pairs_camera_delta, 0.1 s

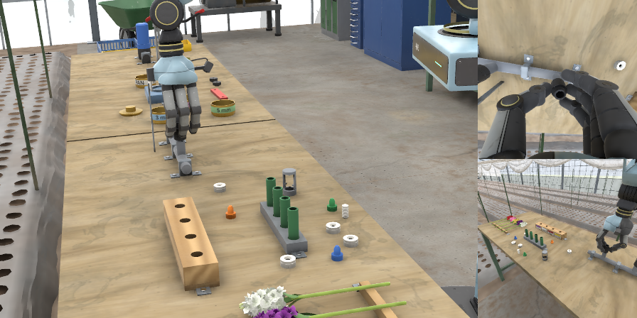R -147 -80 1782, 8 97 24, 35 20 -91, 23, tips 0 -22 175, 30 15 176, 0 25 178, -30 15 176. Camera 604, -5 -94 -33

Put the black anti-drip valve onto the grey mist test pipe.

position x=+2 y=+1 z=-1 rotation rx=+1.4 ry=+26.2 rz=+9.1 grip=-15 thumb thumb_x=+0 thumb_y=+9 thumb_z=-3 index index_x=+0 index_y=+0 index_z=+0 middle middle_x=+0 middle_y=-13 middle_z=-4 ring ring_x=+0 ring_y=+0 ring_z=+0
